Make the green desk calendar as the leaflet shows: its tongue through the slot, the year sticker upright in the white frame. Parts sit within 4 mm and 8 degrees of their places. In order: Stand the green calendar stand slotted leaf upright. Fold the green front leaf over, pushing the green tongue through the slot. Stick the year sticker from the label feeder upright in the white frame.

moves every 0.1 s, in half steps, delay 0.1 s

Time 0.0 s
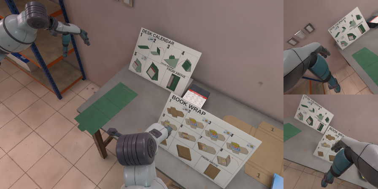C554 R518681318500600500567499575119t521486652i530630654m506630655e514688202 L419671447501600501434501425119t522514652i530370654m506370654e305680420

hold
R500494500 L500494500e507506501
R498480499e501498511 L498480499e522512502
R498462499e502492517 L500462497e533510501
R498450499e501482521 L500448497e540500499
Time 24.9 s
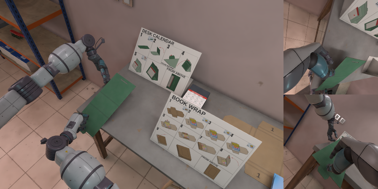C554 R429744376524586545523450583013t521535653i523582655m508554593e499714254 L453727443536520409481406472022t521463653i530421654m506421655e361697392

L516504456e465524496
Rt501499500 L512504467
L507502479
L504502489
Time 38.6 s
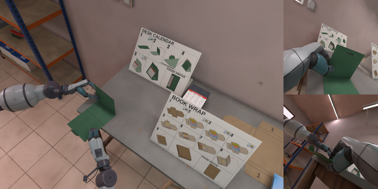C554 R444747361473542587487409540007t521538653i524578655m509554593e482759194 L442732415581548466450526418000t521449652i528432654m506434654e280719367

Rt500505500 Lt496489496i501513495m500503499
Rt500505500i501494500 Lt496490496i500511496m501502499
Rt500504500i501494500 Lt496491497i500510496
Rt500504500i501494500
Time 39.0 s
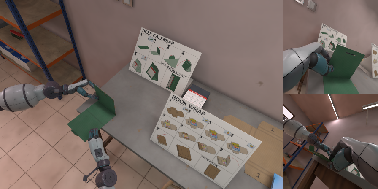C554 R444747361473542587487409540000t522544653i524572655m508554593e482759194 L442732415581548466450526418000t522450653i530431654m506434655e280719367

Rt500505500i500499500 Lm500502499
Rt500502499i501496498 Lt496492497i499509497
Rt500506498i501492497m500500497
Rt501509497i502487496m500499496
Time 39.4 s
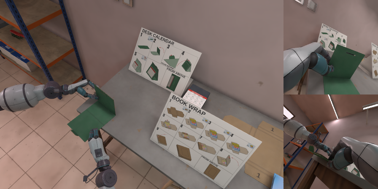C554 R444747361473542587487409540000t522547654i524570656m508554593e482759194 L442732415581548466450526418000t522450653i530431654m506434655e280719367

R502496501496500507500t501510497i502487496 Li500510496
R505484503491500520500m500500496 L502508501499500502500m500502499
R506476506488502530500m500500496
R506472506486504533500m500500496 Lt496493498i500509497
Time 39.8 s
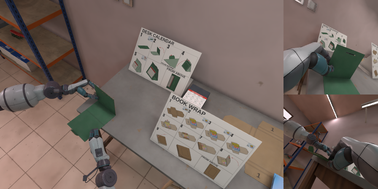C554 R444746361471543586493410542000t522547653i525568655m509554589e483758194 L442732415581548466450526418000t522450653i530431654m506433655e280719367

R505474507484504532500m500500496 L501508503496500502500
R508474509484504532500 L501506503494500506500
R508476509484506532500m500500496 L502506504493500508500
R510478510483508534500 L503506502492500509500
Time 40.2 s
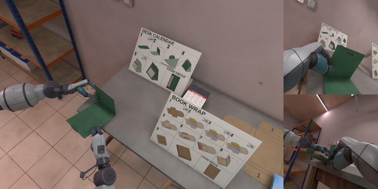C554 R445740362463544582514415551000t522547653i525566655m509554584e486755195 L442732415580548465449524417000t522450653i531431654m506433655e280718368

R509478512484510532500i501491497m500500497 L502508501491500508500
R510478515484510532500m500501498e505496516 L502508501492500507500
R512482516482512531500e505496519 L501508503492500507500
R515482518481512529500t502510496m500502498e504496521 L501508503492500509500
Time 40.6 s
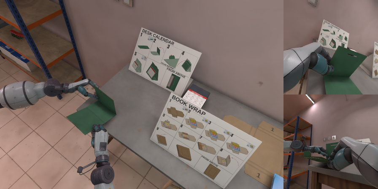C554 R447736364457543579536427559000t521547653i525566655m509554580e487755197 L442732415578550462448517416000t522450653i531432654m506432655e281715370

R512486519481512529500e497500521 L502508501492500509500
R514486520481514529500e497500526 L502506501491500508500
R515488522480516528500e496502532 L502508501492500507500t498493498i499506498m500506498
R515488522478516527500 L502508501492500507500
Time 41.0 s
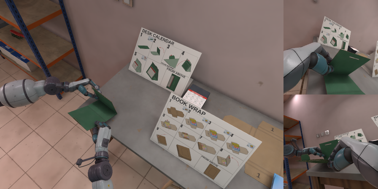C554 R450732367454544578554445563000t520547653i525565655m509556578e488754201 L442732415575552460448511416000t520450653i530434654m506430656e281713371

R515490522478516527500 L502506501493500508500t500492497m501508497
R514492524476516526500
R516496525476518523500t504511497i501494498 Lt501490497i500503499m501507497
R515496527476518523500
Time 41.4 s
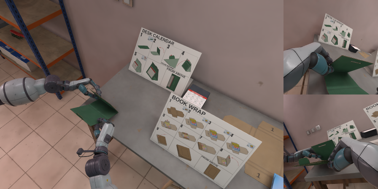C554 R453730370454546576569466563000t520547652i525564654m509556578e487754208 L442733416573553458447506415000t519452653i530436653m506429656e282712372

R516498525474518522500e497492554
R516498525474518522500e502484557 Lt502490497i500502499m500509496
R516500525473518519500e501482558
R514502524471516518500
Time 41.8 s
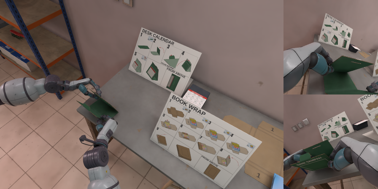C554 R456729375455551573580488558000t520548652i525565655m509556578e487752217 L442733416573553458447506415000t519451653i530435653m506429656e282712372

R513502521473514515500t505510497
R509500517480512511500
R506502510486508508500
R503502506
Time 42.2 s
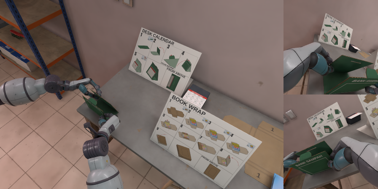C554 R459730378455557568586507551000t521549652i525565655m509556578e486749227 L442733416573553458447506415000t520451653i530435653m506429656e282712372

R503502506496502500500 Lt503490497m500508497
L501506498
hold
R499500502
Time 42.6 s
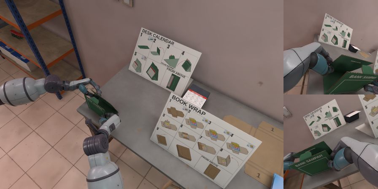C554 R460730379455559567587511548000t521549652i525565655m509556578e486748229 L442732416573553458447506415000t520451653i530435653m506429656e282712372

R499500502500500500500
hold
hold
R502500508493500505500 L504504505488500509500
R508500514484500512500 L510502510477500517500t504490497i500502499m501509496
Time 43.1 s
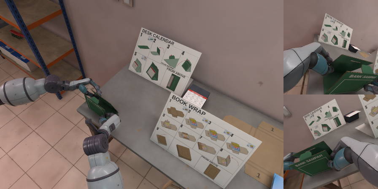C554 R460730379455559567587511548000t521549652i525566655m509556578e486748229 L442732415573553458447506415000t520451653i530435653m505429656e282712372

R512500519479500516500t506509498 L511502513477500517500
R512504519479500516500 L508504509483498513500t504491497m501510495
R510502515480500514500e511472534 L505504503490498510500
R506500513484500512500 L503504502493500508500
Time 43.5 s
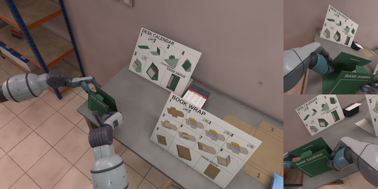C554 R461730381448562559585527546000t521549652i525566655m509556578e487744235 L444732417568554451448489415000t521451653i530434653m506430655e287712375

R504498509490500506500
R503502506494500503500
hold
hold
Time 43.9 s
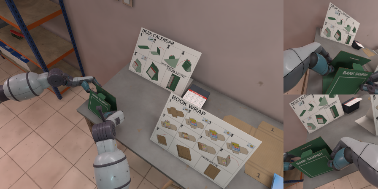C554 R462730382446563555583533544000t521549652i525566655m509556578e489741240 L444732418567554450448487416000t521451653i530434653m506430655e288712376

L501504498497500501500
hold
hold
R497500501501500498500 L498506496505498496500
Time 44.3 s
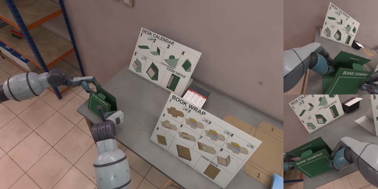C554 R462730382446564555583534544000t521549652i525566655m509556578e489741240 L444732418567554449447487416000t521451653i530434653m506430655e288712376

R497500498505500496500 L495506493509500492500
L494506490511500493500
R498500499505500496500 L496506491508500493500
R499500502 L498508495505500496500
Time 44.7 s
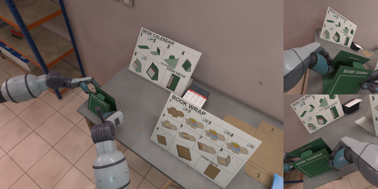C554 R462730382447563556584532544000t521549652i525566655m509556578e488742239 L443732417570554453447495415000t521451653i530434653m506431655e286712375

hold
L501506498500500500500
hold
hold
hold
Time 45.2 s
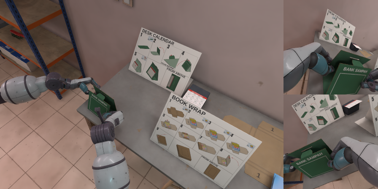C554 R462730382447563557584530545000t521549652i525566655m509556578e488742238 L443732416571553454447498415000t522451653i530434653m506431655e284712374

hold
L501508498500500500500
R499500502501500498500 L499508497503500499500
L499508497503500499500
L499508497503498499500
hold
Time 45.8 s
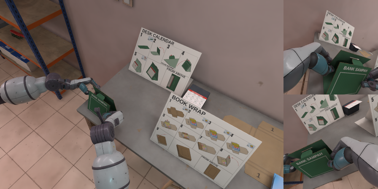C554 R462730382447563557584530545000t521549652i525566655m509556578e488742238 L443732416572553455447500415000t522451653i530434653m506431655e284712373

L501508498500500500500
hold
hold
hold
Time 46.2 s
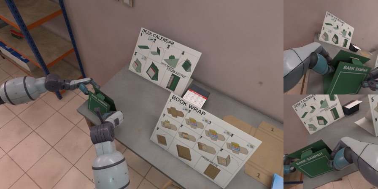C554 R462730382447563557584530545000t521549652i525566655m509556578e488742238 L443732416572553456447502415000t522451653i530434653m506431655e283712373

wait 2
L501508498500500500500
L499508497501500498500
L498508495504500498500
R500502504500500500500 L498508495505500496500
L498508495505500496500
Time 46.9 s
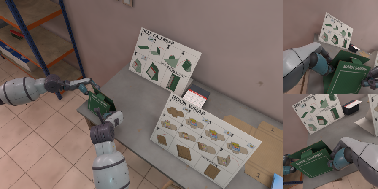C554 R462730382447563557584530545000t521549652i525566655m509556578e488742238 L442732415573553457447505415000t522451653i530434653m506431655e283712373

L498508495506500494500
R499500502 L497508494508500493500
L496510491510500494500
L496510491511500493500t504491498i499503500m500510496e487504490
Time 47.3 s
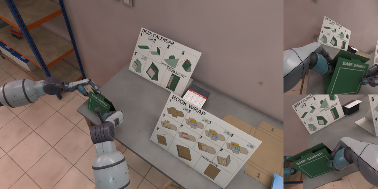C554 R462730382447563557584530545000t521549652i525566655m509556578e488742238 L442733415576552460447512416000t522451653i530434653m506431655e281713371

L496512491512500491500
R500502504499500502500 L496512491513500489500
R502502505496500502500 L494514490514500487500
R502502505496500502500 L495514488514500487500
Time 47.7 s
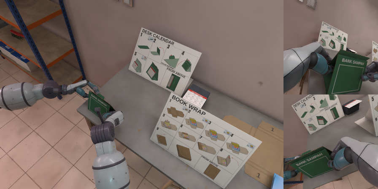C554 R462730382447563556584531544000t521550652i525566655m509556578e488742238 L440733413579550465449524418000t522450653i529433655m506431655e278714369

R501500507497500501500 L497514489513500489500e493524480
L498514492508500493500e495514488
R499500506 L501512494501500498500t502494497i500506497
L505512498493500505500
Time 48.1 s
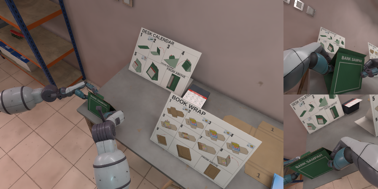C554 R462730382446564555584533544000t521550652i525566655m509556578e489741239 L440733413583547470451535420000t523449653i529431655m506431655e276718365

R496500502503500499500 L508508502487500511500e506468522
L505508503e505470519
hold
hold
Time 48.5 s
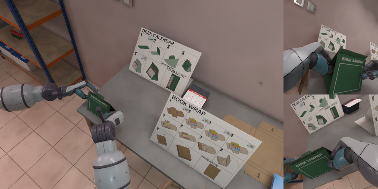C554 R462730382446563556584532544000t521550652i525567655m509556578e488741239 L440733413581548468450529418000t522450652i530433654m506432654e277713368

R499502506498500499500 L501510498500500500500
R501502507497500501500 L500512496504500498500
R501502507496500502500 L498512495507500495500e499526486
R499502506496500502500 L499514493507500495500e501542478
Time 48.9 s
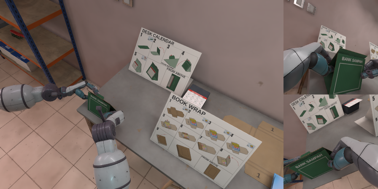C554 R463730382446564555584533544000t521550652i525567655m509556578e489741239 L440733413582548469451532419000t522450652i530433654m506432654e276713368

R498502508496500502500 L500514491508502493500e503556470
L499514490508502493500e504558468
Le503544474
hold
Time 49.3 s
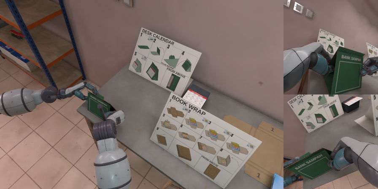C554 R463730382445564554583535543000t520550652i525567655m509556578e489740240 L439733412584546472452540422000t523449652i530431654m506433654e276721363

R497502505503500499500 L505510498490500506500t501494499m501507497e506496506
R495502504504500498500 L508508502482500511500e509494512
Le508498509
R495502504t507507498i502490497
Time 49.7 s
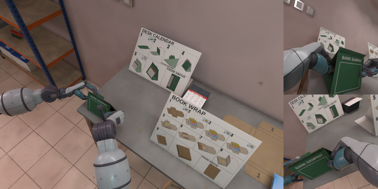C554 R463730382446564554583534543000t520550652i525567655m509556578e489741240 L440733413583547469451534419000t523450653i530432654m506433654e277722363

L504510498498500503500
hold
hold
hold
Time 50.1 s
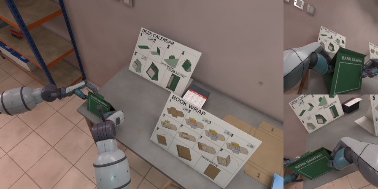C554 R463730382446564555583534543000t521549652i526566655m509556578e489741240 L440733413582548469451533419000t523450653i530432654m506433654e277722364

Rt503504499i500495498
Rt500501500i499500500
Rt500499500i500501500
hold
Rt501499500i501500500 L503510499
Rt501499500i500501500 Lt500492498
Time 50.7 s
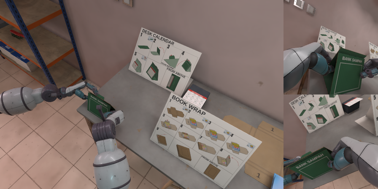C554 R462730383446564555583534544000t520548653i525568656m509556578e488741240 L440733412582548469451533419000t523451653i530433654m506433654e277722364

Rt502495500i500505499m500500501 L503510499497500501500
Rt501491500i498511500m500499506
Rt501493500i499507499m500500507
Rt500497501i499503500m500500506
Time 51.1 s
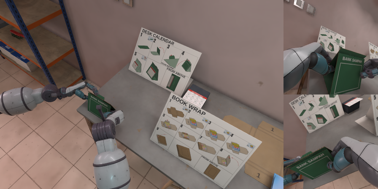C554 R462730383446564555583534544003t521542653i524575655m509555582e488741240 L440733412582548469451532419000t523451653i530433654m506433654e277722364

R509500496m500498506
R522498490m500500505
R533496482m500500503
R537494480m500500503
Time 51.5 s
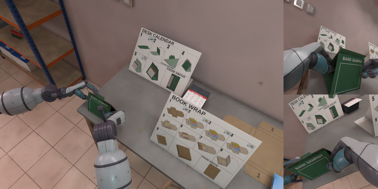C554 R465730381446564555584534544004t521540654i524576655m509555589e489741239 L440733412582548469451532419000t523451653i530433654m506433654e277722364

R534492480506494497500m500500502e520494465
R529490482517486491500m500500502e519500454
R528488484523482488500m500500502e518506444
R527490485526480487500
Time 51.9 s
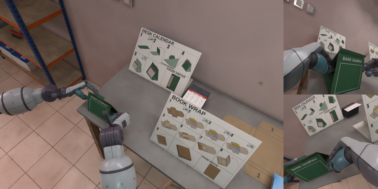C554 R471728377445562556582527550004t521541654i524576655m509555591e493740233 L440733412582547469451532419000t523451653i530433654m506433654e277722364

R526488494528480486500 Lt499491497i500504499
R523494499528478486500
R518496508528478486500
R521498512528478486500
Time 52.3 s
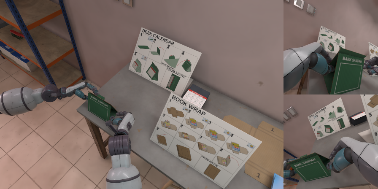C554 R475725376443558558575508565004t521541654i524576655m509554593e495742223 L440733412582548469451532419000t523450653i530432654m506433654e277722364

R519498515528478486500
R519498515528480488500
R517498514528480488500e513486485
R519498515528480486500
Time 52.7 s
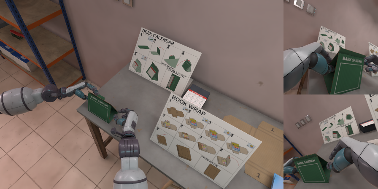C554 R479724379439553560564489576004t521541654i524576655m509554593e496741219 L440733412582548469451532419000t523450653i530433654m506433654e277722364

R518496513526482487500
R515500511518486492500
R509500508514490496500
hold
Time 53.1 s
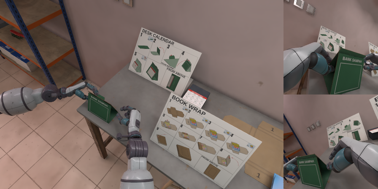C554 R482724381437549560554472580004t521541654i524576655m509554593e499738218 L440733412582548469451532419000t523450653i530433654m506433654e278722364

R501502503503498499500
R501500503
hold
hold
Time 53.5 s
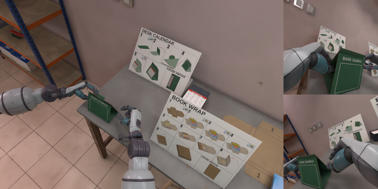C554 R482724382436548560552470580004t521541654i524576655m509554593e500737218 L440733412582548469451532419000t523450653i530433654m506433654e278722364

hold
Rt500499500i499503501m500500501
Rt499487502i499516503m499501514
Rt500470503i502534503m498513539
Rt500454500i503537500m497548556
Rt501462497i506535496m498571545
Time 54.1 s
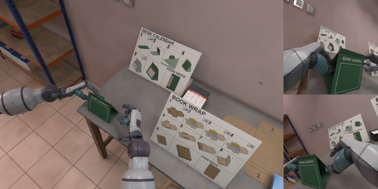C554 R482724382436548560552470580038t521521657i524601659m507559621e500737218 L440733412582547469451532419000t523450653i530433654m506433654e278722364

Rt501474495i505522495m499562521
Rt500488497m500530504
Rm500511499
hold
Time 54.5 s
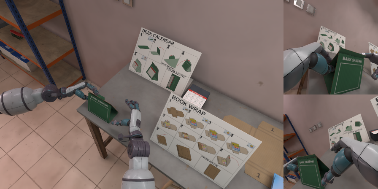C554 R482724382436548560552470580118t522487652i530626655m505627655e500737218 L440733412582547469451532419000t523450653i530433654m506433654e278722364

hold
Rt500504501i500498500m500496500 Lt499496499i500502499m500503499
Rt500508501i500495500m500492500 Lt499500500i500501500m500501500
Rt500510501i500493499m500489500 Lt500501500i500499500m500499500
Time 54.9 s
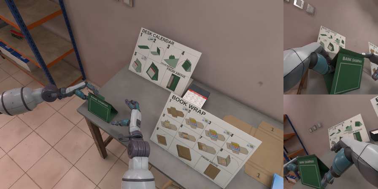C554 R482724382436548560552470580116t521488652i530623656m505627654e500737218 L440733412582547469451532419000t523451653i530432654m506432655e278722364

Rt500511500i500496498m500489500
Rt500510500m500489500 Lt500501500i500499500m500499500
Rt500511500i500496499m500489500 Lt500501500i500499500
Rt500511500i500493500m500489500 Lt500506500i500495500m500495500
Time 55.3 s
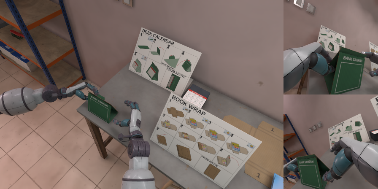C554 R482724382436548560552470580092t521502653i529616654m506613654e500737218 L440734412582548469451532419001t522452654i530431655m506430655e278722364

Rt500511500i500490500m500489500 Lt499509500i500491500m500491500
Rt500511500i500489500m500489500 Lt499509499m500491499
Rt500511500i500489500m500489500 Lt499506500m500495500
Rt500510500i500489500m500489500
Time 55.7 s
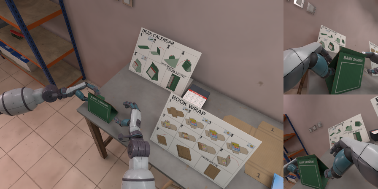C554 R482724382436548560552470580066t521515653i529604654m506599654e500737218 L440735412582548469451532419018t522461653i530422654m506422654e278722363

Rt500509500i500489500m500489500 Lt500501500
Rt500508500i500489500m500489500
Rt500509500i500489500m500489500
Rt500509500i500489500m500490500
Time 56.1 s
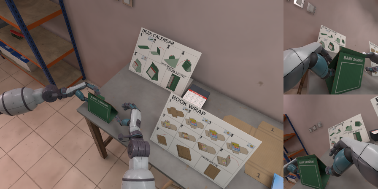C554 R482724382436548560552470580041t521526653i529590655m506586654e500737218 L440735412582548469451531419021t522462653i530422655m506421655e278722363

Rt500509500i501489500m500495500
Rt500509500i501495500m500496500
Rt500503500i500495500
Rt500503500
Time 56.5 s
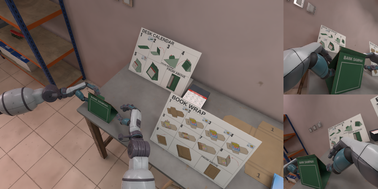C554 R482724382436548560552470580021t522537653i530579655m506578654e500737218 L440735412582548469451531419021t522462653i530422655m506421655e278722363

Rt500502499i500497499
Rt500501500i500499500
Rt500501500i500499500
Rt500504499i500497499m500498499 L493500505
Rt500501500i500500501m501500500 L479498513
